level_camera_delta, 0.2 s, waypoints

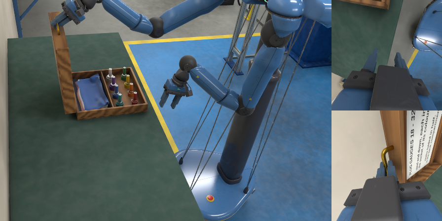R -386 750 1402, -77 58 -25, 56 81 17, 10. L 125 1033 1281, -28 96 -9, 91 29 30, 50. Base. Camera 1162, 7 64 77, 99 -11 0

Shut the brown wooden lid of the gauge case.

R557499518500500501490 L500500499500500499500 B500500500
